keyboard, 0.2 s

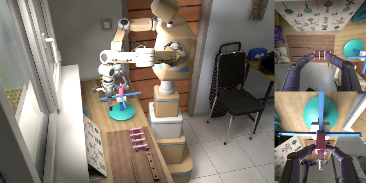R -131 947 1424, 12 90 -42, 97 -2 24, 26, tips 0 -20 146, 0 23 146. L -163 828 1058, -1 100 0, -25 0 97, 27, tips 0 22 146, 0 -22 147. Base. Camera 1177, 0 57 82, 100 1 0

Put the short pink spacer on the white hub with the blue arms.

R> r1 z24 thumb 0 -16 0 index 0 14 0
